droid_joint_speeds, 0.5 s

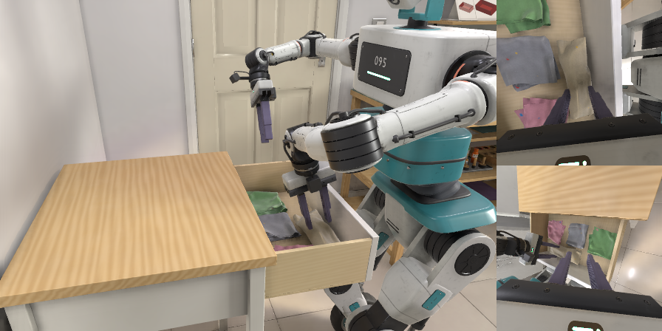R joints 73 87 -79 121 -66 69 28, 345 -259 880, 0 53 -85, 0 -85 -53, 39. L joints 78 10 -109 103 90 -71 3, 260 -11 719, -27 0 -96, -96 -1 27, 45. Torso joints 304. Base. Camera 636 778 1270, -20 -89 -41, -98 22 0

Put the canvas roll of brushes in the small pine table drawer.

[0.00, 0.00, 0.00, 0.00, 0.00, 0.00, 0.00, 0.70, 0.13, 0.05, 0.14, 0.06, 0.14, -0.13, -0.02, 0.61, 0.000, 0.000, 0.000, 0.000]
